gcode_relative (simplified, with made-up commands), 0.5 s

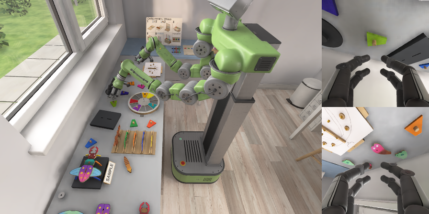R 530 -460 158, 50 -40 -77, 61 79 0, 24, tips 18 -20 146, 18 20 147, -18 20 147, -18 -20 147. L 703 -79 88, 55 22 -81, -37 93 0, 24, tips 18 20 146, 18 -20 147, -18 -21 147, -18 20 147. Base. Camera 355 803 840, -1 -72 -70, -100 0 2

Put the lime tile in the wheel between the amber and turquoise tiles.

T2 G91 G1 X5.4 Y-2.7 Z-40.9 A0.0 B0.0 C0.0 S24.5
